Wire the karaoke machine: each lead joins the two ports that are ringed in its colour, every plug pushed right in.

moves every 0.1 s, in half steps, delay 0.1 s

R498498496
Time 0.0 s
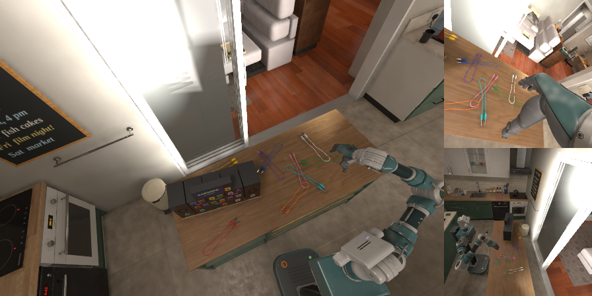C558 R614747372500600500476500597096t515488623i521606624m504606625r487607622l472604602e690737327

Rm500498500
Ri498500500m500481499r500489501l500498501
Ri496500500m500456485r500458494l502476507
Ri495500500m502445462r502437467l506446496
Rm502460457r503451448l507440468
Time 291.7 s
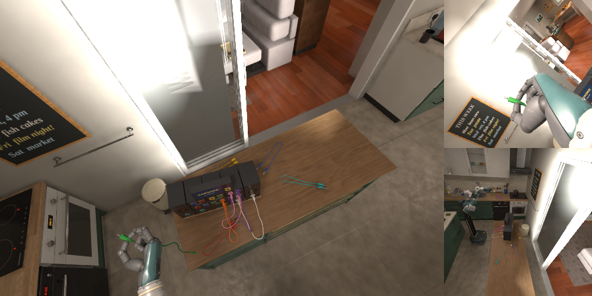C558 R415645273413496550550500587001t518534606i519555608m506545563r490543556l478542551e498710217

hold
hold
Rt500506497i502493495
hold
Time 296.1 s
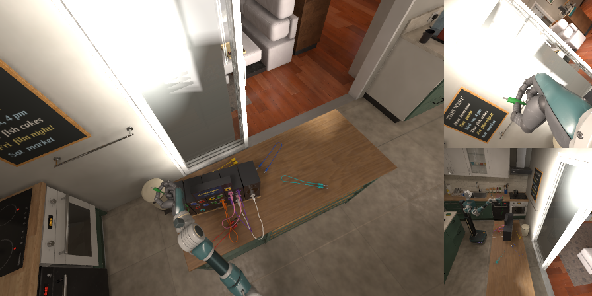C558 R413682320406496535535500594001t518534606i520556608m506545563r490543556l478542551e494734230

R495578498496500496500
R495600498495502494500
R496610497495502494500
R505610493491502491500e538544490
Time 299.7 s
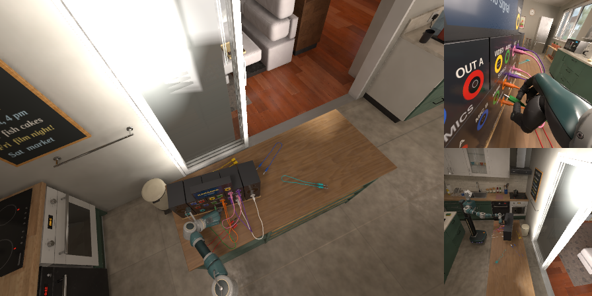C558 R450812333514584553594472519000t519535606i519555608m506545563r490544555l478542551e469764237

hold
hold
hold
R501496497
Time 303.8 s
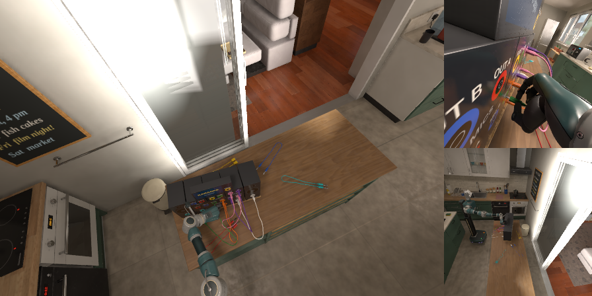C558 R448814338514589544592472526000t517535606i519556609m506545563r490544555l478542551e457765236

hold
Rt503513493
Rt503514493i503486490
hold
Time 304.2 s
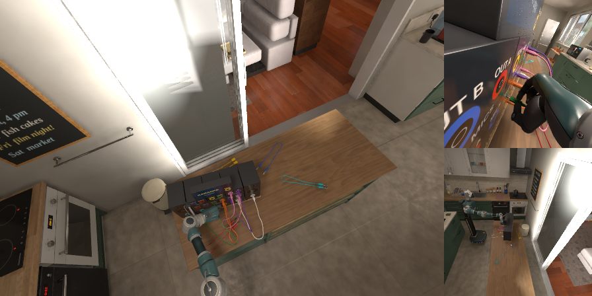C558 R448814338514588544592472526001t517535606i519556608m506545563r490544555l478542551e457765236

hold
hold
hold
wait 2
Rt504514492i503485489
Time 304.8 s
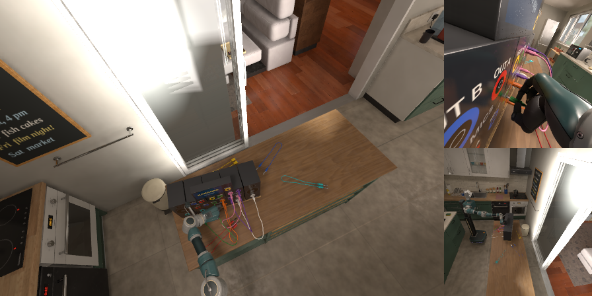C558 R448814338514588544592472526001t517535606i519556608m506545563r490544555l478542551e457765236

R498498496503500501500t505521487i505479483r500499501
R498496496505500502500t505523485i505478481
R498496496508500503500t505524485i506477481
R499494498510500502500
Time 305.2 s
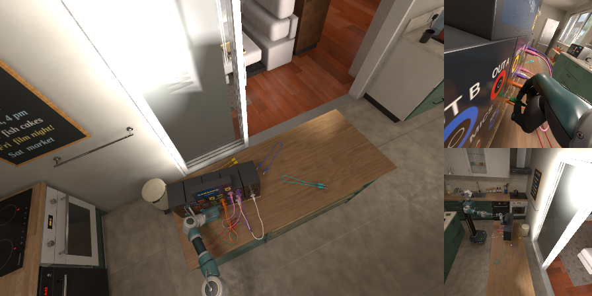C558 R448813338514588546593472525000t517535606i519556608m506545563r490543556l478542551e458765236

R498494501507500501500r499501499
R496496502504502500500
R496496504503502501500
R496496506
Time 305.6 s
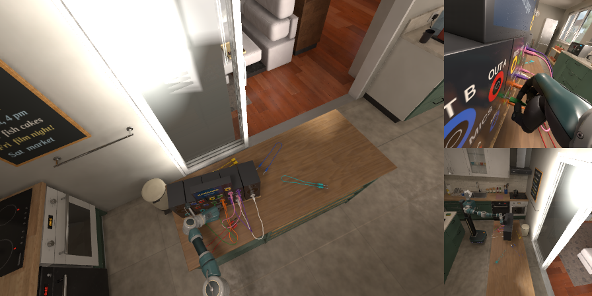C558 R448813338513586550593472523000t516535606i519556609m506545563r490543556l478542551e459766236

R496496504503502501500
R495496507
R496496509502502499500
R495496507500502500500
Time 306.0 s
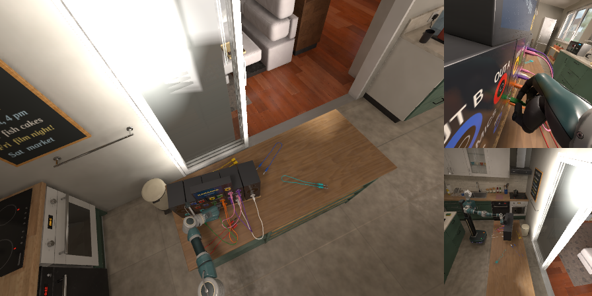C558 R448813340514585550594472522000t515536606i519556609m506545563r489543556l478542551e454767235

Re437510482
Rt507524484i506477481
hold
R499498498502500499500
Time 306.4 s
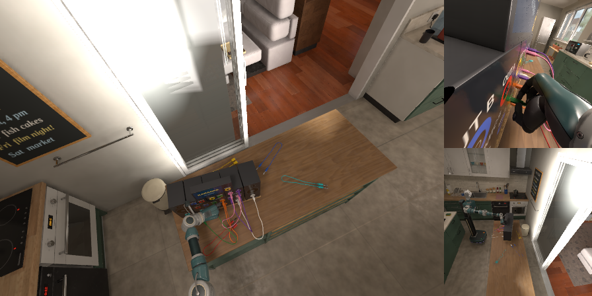C558 R447813341514586550594472521000t515536606i518556609m506545563r489543556l478542551e443768233

hold
hold
hold
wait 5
Re484502495
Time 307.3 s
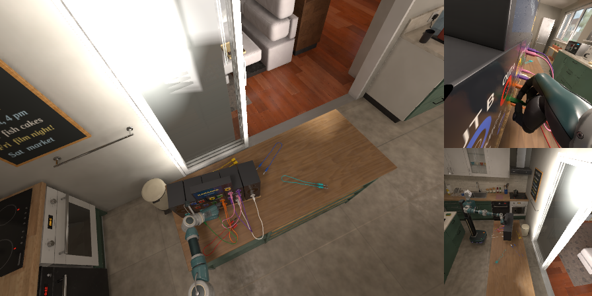C558 R447813341515585550594472520000t515536606i518556609m506545563r489543556l478542551e443769233

Re471504488
hold
hold
hold
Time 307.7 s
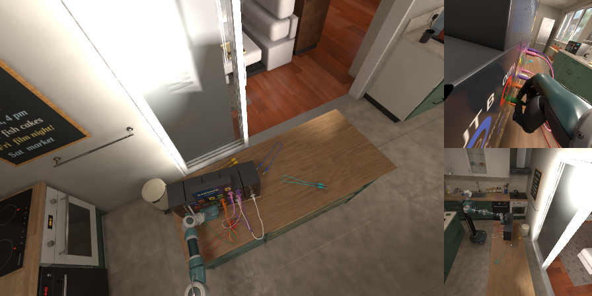C558 R447813341515585550594472520000t515536606i518556609m506545563r489543556l478542551e439769231

Rt503513493i503487492e544494516
R500498496t500501500i500499500
R503498492500498500500t500499500i500501500
Rt500498500i500502500
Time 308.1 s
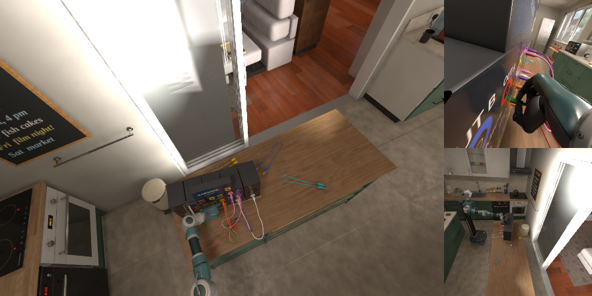C558 R447813341515585551594472521001t514535606i518556609m506545563r489543556l478542551e446768234

R500496491t500498500
R500488487t500497500i500502499
R501478475t501492501i499510499m500499504r500498504l500499503
R501468462t502493500m500498507r500499503
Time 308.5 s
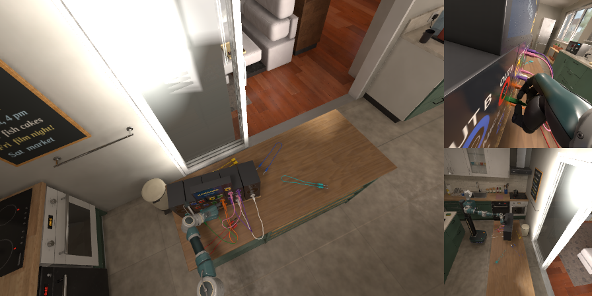C558 R447812340514585551594472521005t514532606i518559608m506545563r489543556l478542551e453766236

R503462445t502497500i499506499m500498507r500498507l501498506e584474507
R503462436t502500500m500499507r500500504l500499504
R503468445i500499500r500500504l500500503
R501480462r500500502l500500502
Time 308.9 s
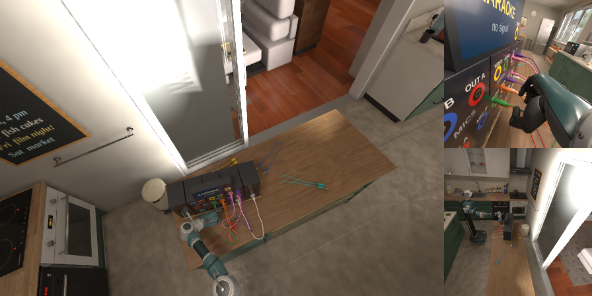C558 R448805329514585551594472521013t517527606i517567607m506543572r490541562l478540557e471760237

R499490480m500501501r500500502
hold
Rm500500501r500499501l501500501
hold
Rr500499501l501500501
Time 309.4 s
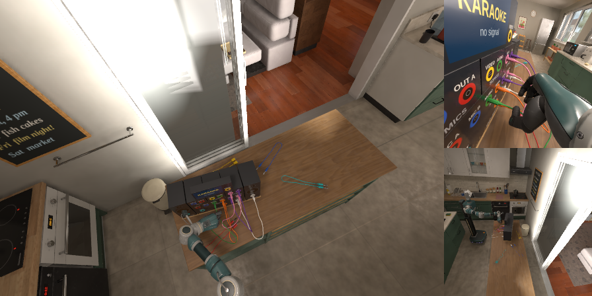C558 R449803326514585551594472521013t517527606i517567608m506543574r490541565l478539559e476758237

R496498493 B501500499
R492498488 B504500497
R487498482500498500500 B508500494
R481500480500496500500 B511500492
R478500478500496500500 B513499491
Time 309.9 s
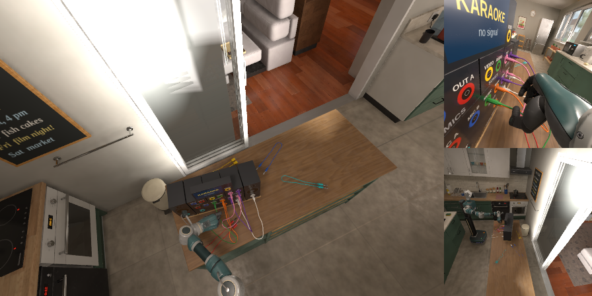C558 R449803325514585551594472521013t517527606i517567608m506543574r490540566l479539559e476757238

R478498473500496500500 B514499490
R476496470500496500500 B515499489
R476498470500496500500 B515500489
R474498471500496500500 B515500490
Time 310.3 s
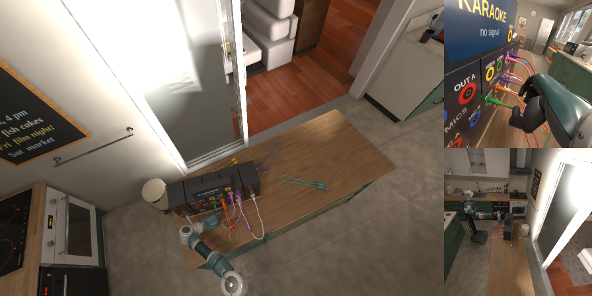C558 R449803326514585550594472521013t517527606i517567608m506543574r490540566l479539559e480757242

R478500473500496500500 B514499491
R481498476 B512499491
R487498482500498500500 B509499493
R488498486500498500500 B506500495
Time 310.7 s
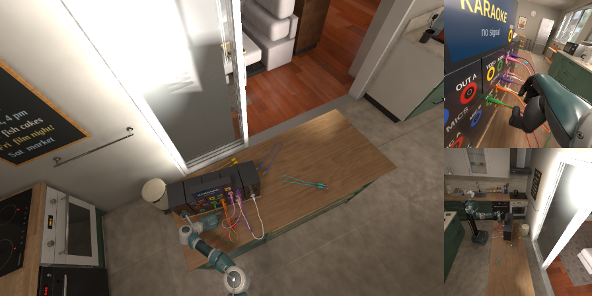C558 R449803326514585551594472521013t517527606i517567608m506543574r490540566l479539559e483757246

hold
hold
R498498496
hold
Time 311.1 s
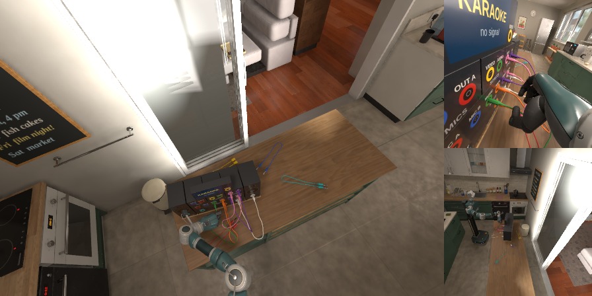C558 R449803326514585551594472521013t517527606i517567608m506543574r490540566l479539559e484757247

hold
hold
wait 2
R492500493501496502500
R482506487500492504500
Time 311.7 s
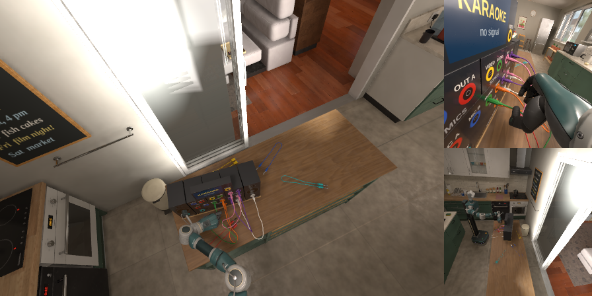C558 R449803326514585550594472521013t517527606i517567608m506543574r490540566l479539559e484757247

R469512478500486509500
R456520471499482512500
R446530464498476514500e513494498
R442540464499472516500e514496497
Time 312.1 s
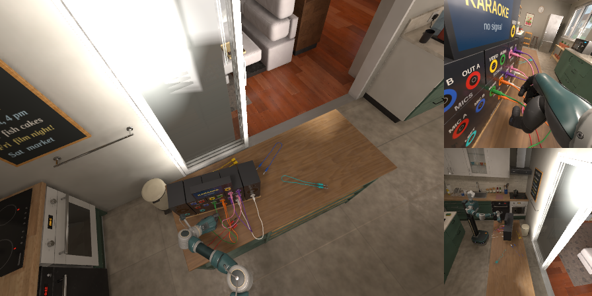C558 R443805322505586551593477529013t517527606i517567608m506543574r490540566l479539559e486758247

R451552469500470518500
R464568478497472517500
R480584488497472517500
R488592495499474516500
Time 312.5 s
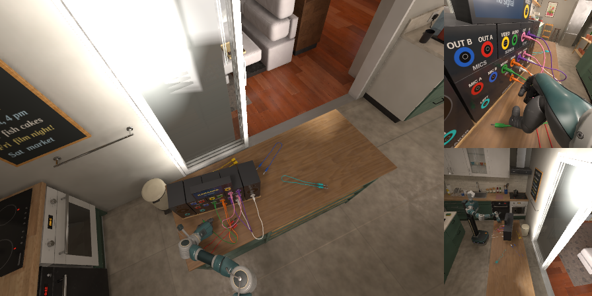C558 R432816316485586549587488547013t517527606i517567608m506543574r490540566l479539559e490760246

R495590498500476513500
R498576501499480512500
R498554501500486509500
R499532498501490506500
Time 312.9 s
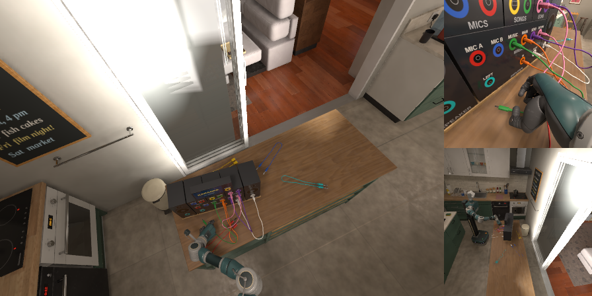C558 R430834316468584544579497561013t517527606i517567608m506543574r490540566l479539559e495768243

R498514496
hold
hold
hold
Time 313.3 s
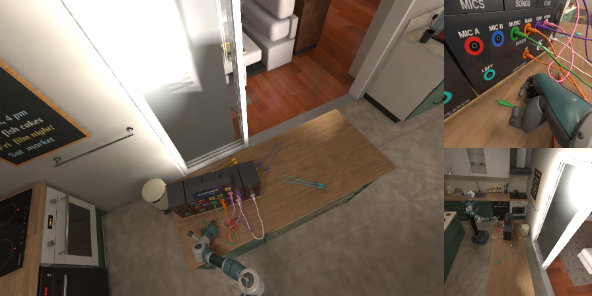C558 R430839316464583543576499565013t517527606i517567608m506543574r490540566l479539559e496771242

R490504507498498501500
R482512518
R475524526500496500500
R473528527500496500500
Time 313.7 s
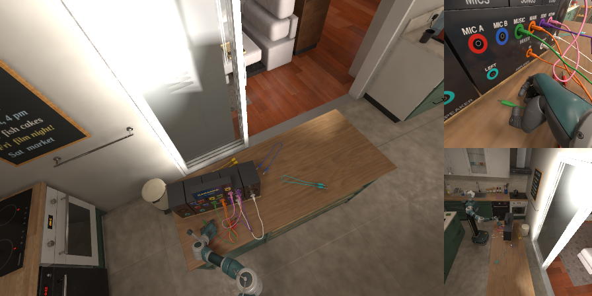C558 R428841318463583542576501566013t517527606i517567608m506543574r490540566l479539559e494771243

R482526518500496500500
R490516507
R497508499
hold
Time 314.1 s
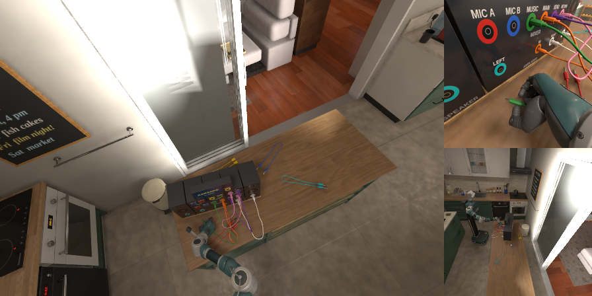C558 R425845322462583541574501567013t517527606i517567608m506543574r490540566l479539559e489775244

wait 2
R499500498
R499504498
R499506498
R498506496
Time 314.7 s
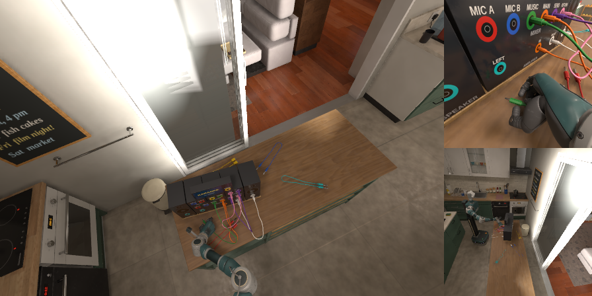C558 R425846322462583541574501567013t517527606i517567608m506543574r490540566l479539559e489775244

R498506496
R499508498
R499508498
R499498498r500500501
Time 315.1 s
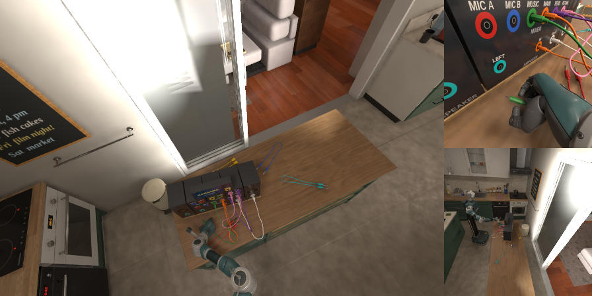C558 R424847322462583541574500567013t517527606i517567608m506543574r490540566l479539559e488776244

hold
Rl500499501
hold
hold
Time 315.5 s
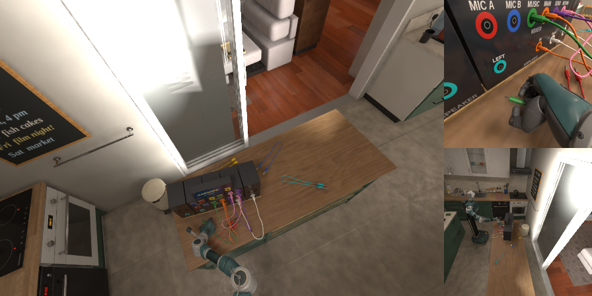C558 R424847322462583541574500567012t517527606i517567608m506543574r490540566l479539560e488776244

hold
Rt500505500i500495500l500500499
hold
Ri501495500
Ri501495500
Rt500501500i501495500
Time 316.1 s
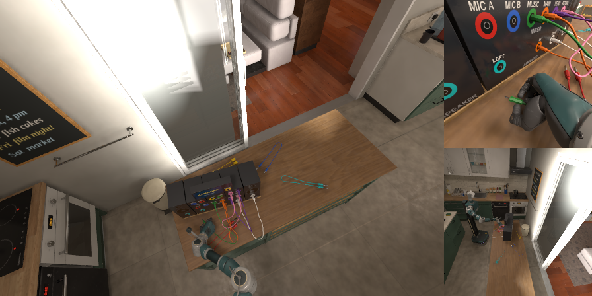C558 R425847322462583541574501567006t517532606i518562608m506543574r490540566l478539559e489776244

Rt500502500i500495500
Rt500503500i500495500
Rt500501500i500499500
R498502496t501503498i501496497m500500499r500500499
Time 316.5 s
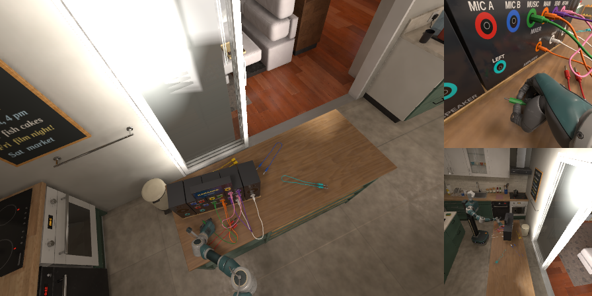C558 R425847322462583541574501567001t517534607i518557609m506543574r490540566l478539559e489776244

R498506496t501507496i502492495m500500497r500500497l501501498
Rt501510495i502490494l501501497
R496508497t501509496m500500497r500500497
Rm500500497r500500497l501500497
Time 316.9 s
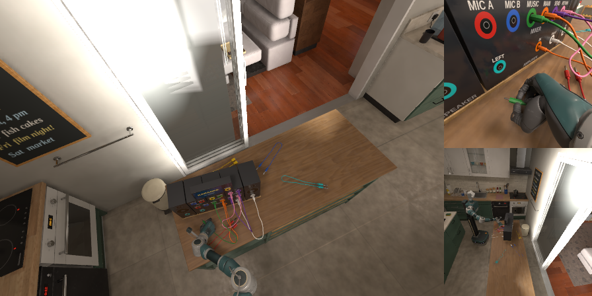C558 R425847322462583541574500567000t518534606i519556608m506543572r490540564l479539558e488776244

R496506497m500500497r500500497
Rm500500497r500500497l500500498
Rm500500497r500500497l500500498
hold
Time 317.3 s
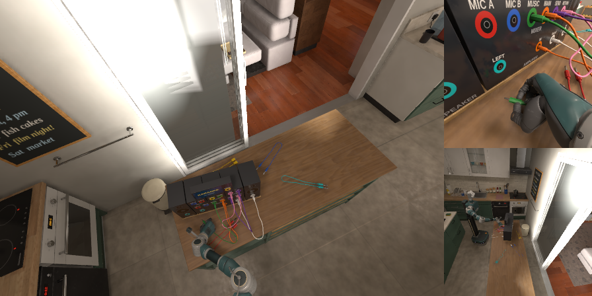C558 R425847322462583541574500567000t518535606i519556607m506543568r490540561l479539555e488776244

Rm500500497r500501497l500501498
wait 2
R498496496t501511495i502489494m500501499r500501499l500501499
R498492496t501514493i502486492r500501499
R501480497m500501499r500501499l500501499
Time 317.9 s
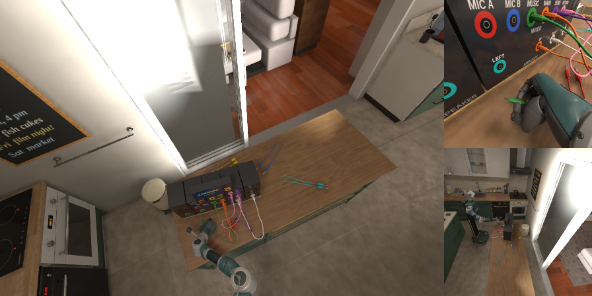C558 R425847322462583541574501567000t518535606i519556608m506544564r490541557l478541552e488776244

R504464496500502500500t501511495i502489494m500501499r500501499
R519444493500504500500t501507497i500492496
R534430492500506500500r500501499
R554420491500508500500
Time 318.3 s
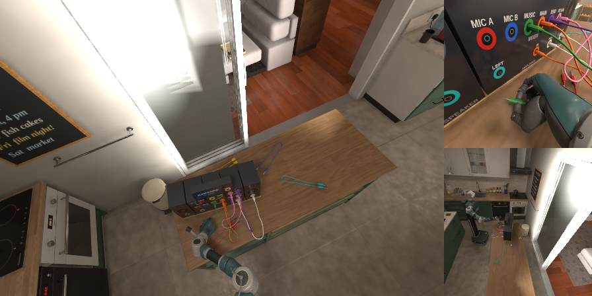C558 R426841321463583541575501566001t517535606i520555608m506545563r490542556l478542551e491772244

R562414489500510500500
R565410487499510498500
R564408486499510498500t501509496i501491495
R565410487499512498500t501510495i501490494
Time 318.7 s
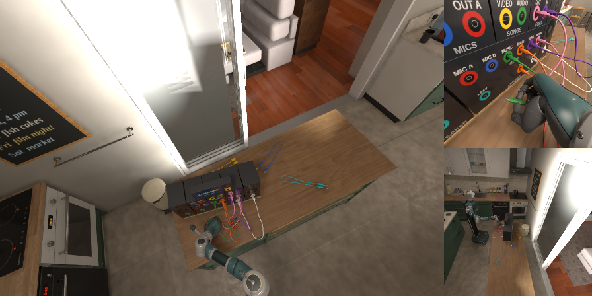C558 R439824320465583544579501561001t517534606i519555608m506545563r490543556l478542551e503763240

R564414490500514500500t501512494i502489493
R556422501500518500500t502513493i503487492
R548434512497524499500t501509496i502491495
R538446526497530499500t501508496i502492495
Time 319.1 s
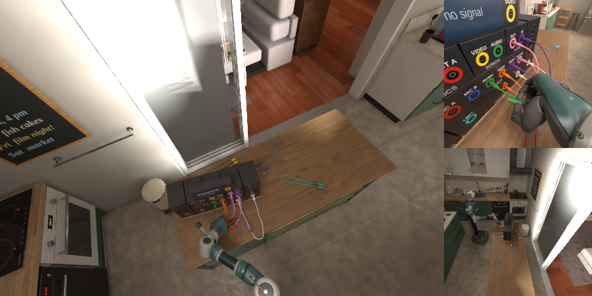C558 R452807318470583547585500553001t517535606i519555608m506545563r490543556l478542551e512755236

R530454537499534498500t501507497i502493496
R525462541499536498500
R522464543499534498500
R513474543499526498500
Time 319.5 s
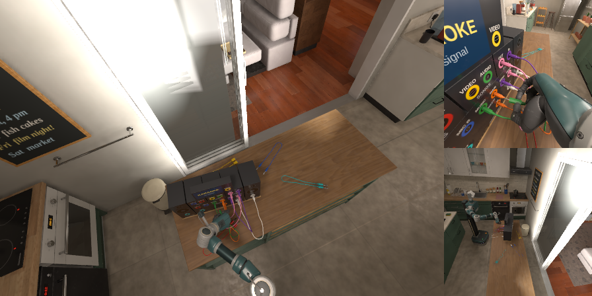C558 R460797326482584551594501533001t518534607i520555609m506545563r490543556l478542551e507752239

R503484541499516498500
R497492533
R495496521
R496498509
